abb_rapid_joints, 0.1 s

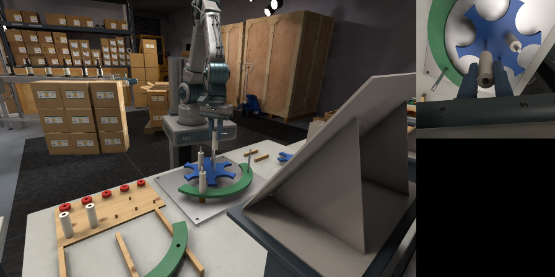R joints -16 14 -24 127 9 40 37, 435 -32 200, 0 0 -100, -77 -63 0, 20. Torso joints 561. Base. Camera 1098 -338 470, -86 36 -36, 38 93 2
MoveAbsJ [-16.5,14.2,-23.8,127.1,8.9,40.1,37.1], vmax, fine, tool0;
g_MoveTo 19.9;
Set_torso [560.9];
Set_base [0.0,0.0,0.0];

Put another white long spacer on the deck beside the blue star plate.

MoveAbsJ [-16.2,14.8,-23.5,127.5,9.4,39.2,36.6], vmax, fine, tool0;
g_MoveTo 0.0;
Set_base [-0.1,0.0,0.0];
